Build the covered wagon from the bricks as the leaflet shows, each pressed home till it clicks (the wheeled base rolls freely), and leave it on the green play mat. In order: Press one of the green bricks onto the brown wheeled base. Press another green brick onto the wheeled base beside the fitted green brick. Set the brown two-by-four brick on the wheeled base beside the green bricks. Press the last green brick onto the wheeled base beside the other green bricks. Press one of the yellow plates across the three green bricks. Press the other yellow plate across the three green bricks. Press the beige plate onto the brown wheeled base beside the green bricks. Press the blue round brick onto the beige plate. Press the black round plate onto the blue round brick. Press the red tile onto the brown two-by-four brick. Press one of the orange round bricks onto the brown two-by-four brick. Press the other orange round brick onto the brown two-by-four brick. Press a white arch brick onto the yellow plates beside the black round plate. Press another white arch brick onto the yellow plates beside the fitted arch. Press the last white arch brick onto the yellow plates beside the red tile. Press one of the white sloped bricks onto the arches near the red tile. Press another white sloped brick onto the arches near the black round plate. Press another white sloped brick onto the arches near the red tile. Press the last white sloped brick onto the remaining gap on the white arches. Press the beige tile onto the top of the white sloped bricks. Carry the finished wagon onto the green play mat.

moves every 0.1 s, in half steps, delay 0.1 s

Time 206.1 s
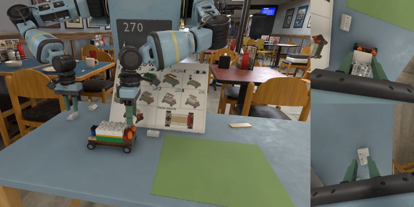C523 R404590441500600500401500515027e349493475 L480577393500600500509500400046e550503417

L477500507500398502500
L476500505500396502500
L476502505500398500500
L478504504500408500500
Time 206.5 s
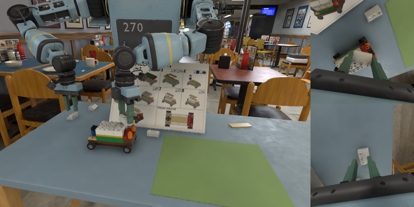C523 R404590441500600500401500515027e349493475 L475577394500600500575500434046e545507419

L482502503500422500500
L486502503498440500500
L490502502498456500500
L496502501500476500500
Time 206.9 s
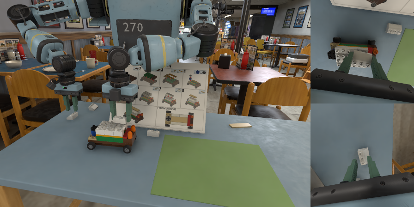C523 R404590441500600500401500515027e349493475 L471578395500600500597500477046e543509420

hold
hold
hold
R501508494500502500500 L496504503
R502514487500504500500 L493508505502500502500
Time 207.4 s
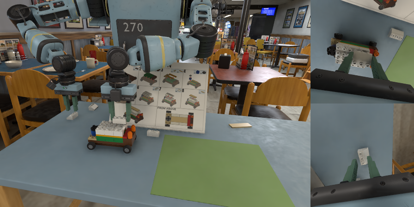C523 R404590441500600500401500515027e350494475 L471578395500600500599500487046e542509421

R502518489 L494512503
R499518496 L498510500
R498514500 L500506498
R500510500500500500473
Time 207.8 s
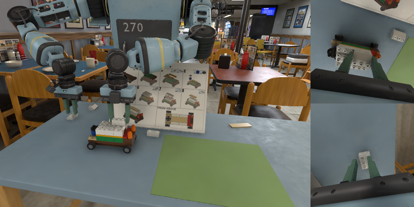C523 R404594439500600500401500517027e351496473 L470580395500600501599501488046e541510421

L501504496
L501504494
L501504496
L500504500
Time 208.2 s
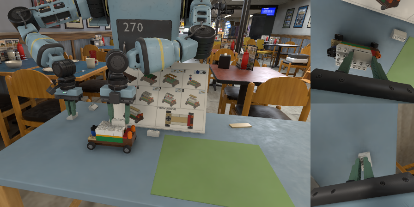C523 R404595439500600500401500517009e351496473 L470580395500600501599501487046e541510421

L500510500
L502516500
L502524500
L504532499
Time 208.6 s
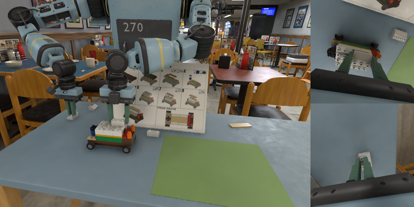C523 R404595439500600500401500517008e351496473 L469580395499600501599501487046e540511421

L504528499
L506528501500500498500
hold
hold
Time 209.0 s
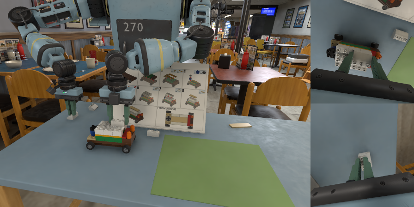C523 R404595440500600500401500517008e351496473 L469581395499600501599501487046e540511422

hold
hold
L506516501
L506504501500500498516
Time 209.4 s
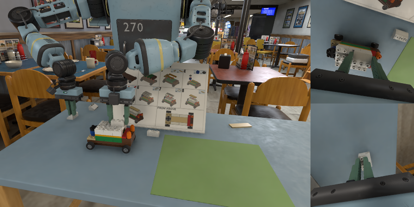C523 R404595440500600500401500517008e351496473 L469581395499600501599501487046e540511422

L504502501
hold
L502502500
R500498500 L502500500
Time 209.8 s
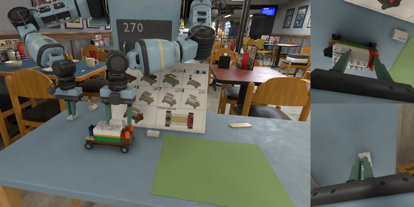C523 R404595439500600500401500517008e351496473 L470581395499600500599501487062e541511421

R500486500 L500488500
R504472497500504500500 L500478500
R519464482500518500500 L500470500
R538460466500536500500 L505468503500500500503
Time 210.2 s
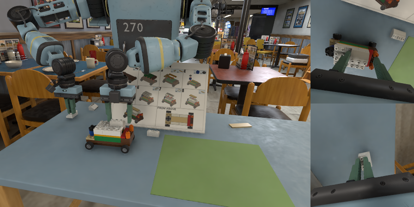C523 R404592439500600500402500518008e350495474 L470578395500600500599500487062e541509421

R557452448502554502500 L523468514
R571446435502566502500 L547474523500502500500
R580446429500572500500e547506426 L574490536500504500500
R583450427500574500500 L591510547
